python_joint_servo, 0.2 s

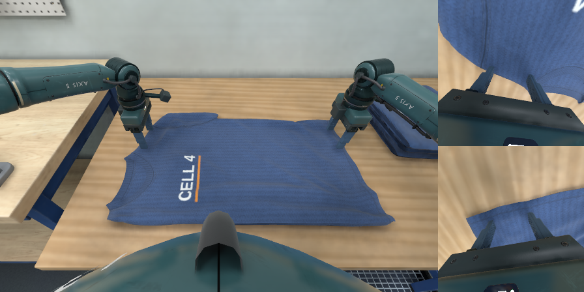R joints 64 44 -61 65 -111 92 -74, 557 -368 829, -1 0 -100, -100 0 1, 70. L joints 89 35 -106 73 -85 74 -52, 556 226 830, 0 0 -100, -100 0 0, 70. Torso joints 354. Base. Head 0 48. Camera 108 0 1280, 67 0 -74, 0 -100 0
right.servo_j([1.123, 0.774, -1.066, 1.140, -1.929, 1.602, -1.290])
right.gripper.move(0.070)
left.servo_j([1.558, 0.604, -1.854, 1.276, -1.492, 1.286, -0.906])
left.gripper.move(0.070)
torso.move(0.354)
base.move(0.000, 0.000, 0.000)
head.move(-0.001, 0.839)

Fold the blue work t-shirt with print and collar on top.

right.servo_j([1.109, 0.762, -1.072, 1.112, -1.936, 1.575, -1.304])
left.servo_j([1.536, 0.598, -1.858, 1.262, -1.502, 1.266, -0.911])
